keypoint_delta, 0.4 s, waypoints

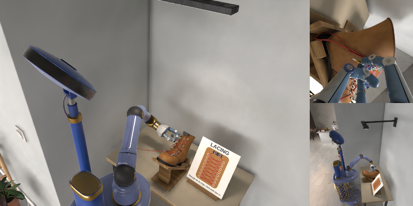R 166 1178 1240, 77 34 -53, 25 -94 -23, 13, tips 0 27 98, 9 3 134, -7 3 132. Base. Camera 2174, 1 57 82, 100 -2 0

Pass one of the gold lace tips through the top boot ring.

R499433464474567567480600565t500500500i497500499m504499497
